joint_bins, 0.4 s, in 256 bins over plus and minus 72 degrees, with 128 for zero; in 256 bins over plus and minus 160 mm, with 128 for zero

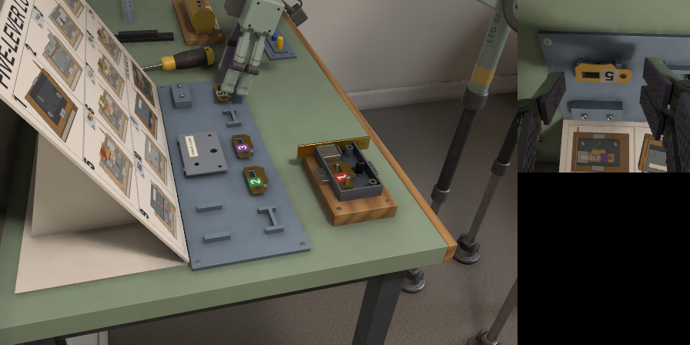R joints 76 101 -79 107 87 -85 50, 739 -202 51, 32 -13 -94, 30 95 -3, 66. Torso joints 586. Camera 1123 472 467, -43 -65 -63, -85 53 3

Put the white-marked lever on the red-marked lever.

119 128 126 111 139 118 119 141 128
